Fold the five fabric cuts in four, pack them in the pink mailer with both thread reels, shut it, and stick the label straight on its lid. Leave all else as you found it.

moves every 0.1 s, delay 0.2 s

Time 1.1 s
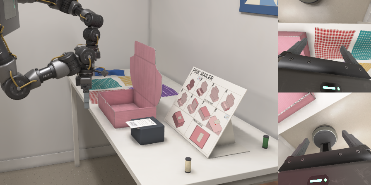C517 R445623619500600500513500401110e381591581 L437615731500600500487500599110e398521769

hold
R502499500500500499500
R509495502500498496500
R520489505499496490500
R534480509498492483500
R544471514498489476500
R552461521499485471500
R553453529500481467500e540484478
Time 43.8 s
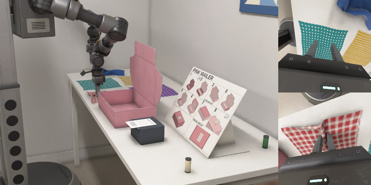C517 R441655749500600500471500596012e475550711 L427625843500600500595500532044e383524870

hold
R500502500500500500497
hold
R500502499500500500497
hold
hold
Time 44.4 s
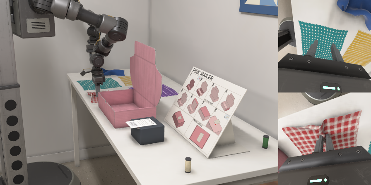C517 R441655749500600500471500596009e475550711 L427625843500600500595500532044e383524870

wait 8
R500500500
R500497500
R500490500
R500483500
R500477500
R500472500
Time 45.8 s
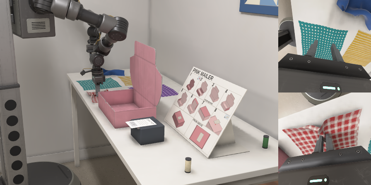C517 R441653749500600500471500596009e476548711 L427625843500600500595500532044e383524870

R501468500500500501500
R501466500
R501466500
R501466501
R501466500499500500500e505471504
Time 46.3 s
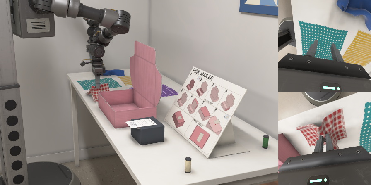C517 R442638749500600500471500596009e479537710 L427625843500600500595500532044e383524870

R502466500e505470503
R503467499e504470501
R505467497e504472496
R507467496500499500500
R508468495
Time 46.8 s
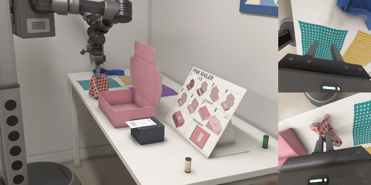C517 R443621749500600500471500596009e482523710 L427625843500600500595500532044e383524870

R509468495
R508471495499499500500
R508475496e501472492
R507480496e499471495
R504486497500499500500e499477496
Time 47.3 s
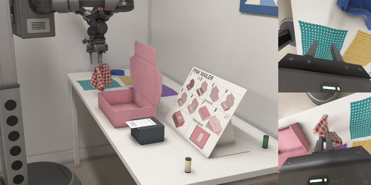C517 R447605747500600500470500595009e483510705 L427625842500600500595500532044e383524870

R502491498e499487497
hold
hold
hold
hold
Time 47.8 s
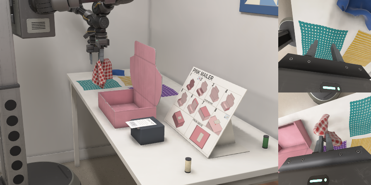C517 R449600746500600500469500595009e483503704 L427625842500600500595500532044e383524870

hold
hold
hold
hold
hold
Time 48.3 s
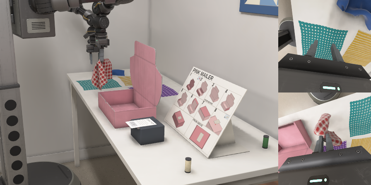C517 R449600746500600500469500595009e483503704 L427625843500600500595500532044e383524870

hold
hold
hold
hold
R500500501
R500500503
